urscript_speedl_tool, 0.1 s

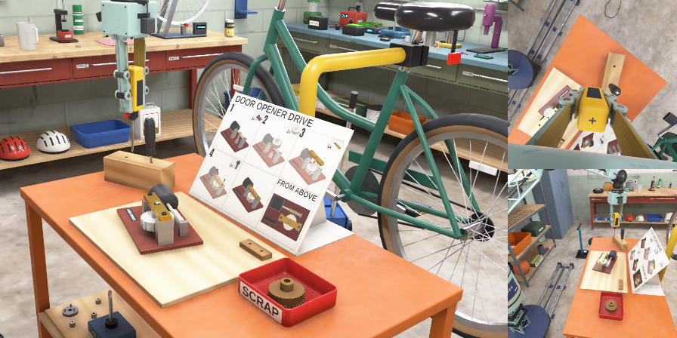R -289 365 1447, 0 100 -2, 42 2 91, 41. Camera 1474, 1 35 94, 100 -4 0

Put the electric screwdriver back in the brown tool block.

speedl(in_tool([0.158, 0.152, 0.003, 0.04, -0.02, 0.02]), a=5)
rq_move(209)
